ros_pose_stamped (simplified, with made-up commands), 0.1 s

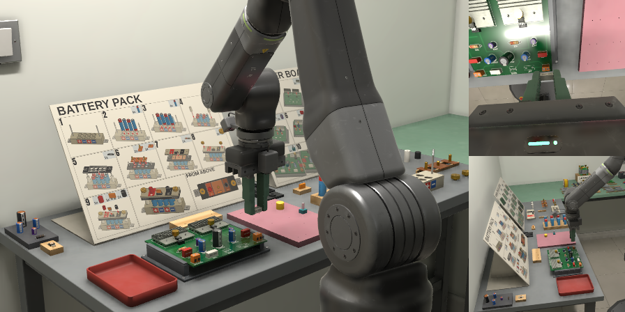R 422 -226 85, 0 -1 -100, -20 -98 1, 21. Base. Camera -312 769 529, 60 -76 -27, -79 -62 -1
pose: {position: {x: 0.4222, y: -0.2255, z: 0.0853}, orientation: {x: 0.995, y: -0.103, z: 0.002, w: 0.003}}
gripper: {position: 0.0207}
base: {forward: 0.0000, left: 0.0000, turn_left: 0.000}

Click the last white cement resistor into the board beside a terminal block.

pose: {position: {x: 0.4235, y: -0.1882, z: 0.0769}, orientation: {x: 0.995, y: -0.102, z: 0.002, w: 0.000}}
gripper: {position: 0.0097}
